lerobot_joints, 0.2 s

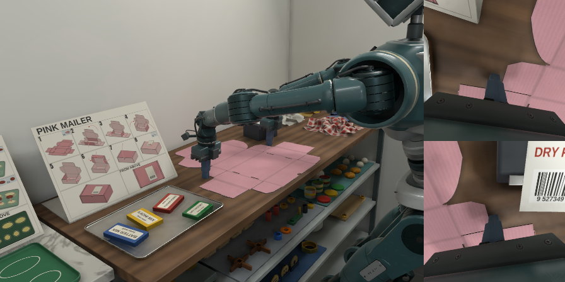R joints 81 24 -106 56 90 -65 35, 604 -209 793, 10 -2 -99, -1 -100 2, 0. L joints 80 24 -104 55 89 -67 33, 605 211 793, 9 2 -100, 1 -100 -1, 0. Torso joints 378. Base. Camera -240 1124 1340, 63 -71 -32, -76 -65 -4
{"right_j1.pos": 81.2, "right_j2.pos": 24.4, "right_j3.pos": -105.8, "right_j4.pos": 56.3, "right_j5.pos": 89.8, "right_j6.pos": -65.0, "right_j7.pos": 34.5, "right_grip.pos": 0, "left_j1.pos": 80.1, "left_j2.pos": 24.1, "left_j3.pos": -103.5, "left_j4.pos": 54.8, "left_j5.pos": 89.0, "left_j6.pos": -66.7, "left_j7.pos": 33.2, "left_grip.pos": 0, "t1.pos": 377.9, "forward.pos": 0.0, "left.pos": 0.0, "turn_left.pos": 0.0}

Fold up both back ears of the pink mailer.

{"right_j1.pos": 80.9, "right_j2.pos": 23.4, "right_j3.pos": -105.3, "right_j4.pos": 55.7, "right_j5.pos": 90.1, "right_j6.pos": -64.9, "right_j7.pos": 34.7, "right_grip.pos": 1, "left_j1.pos": 79.6, "left_j2.pos": 21.8, "left_j3.pos": -103.0, "left_j4.pos": 52.6, "left_j5.pos": 89.1, "left_j6.pos": -66.4, "left_j7.pos": 33.2, "left_grip.pos": 1, "t1.pos": 377.4, "forward.pos": 0.1, "left.pos": 0.0, "turn_left.pos": 0.0}
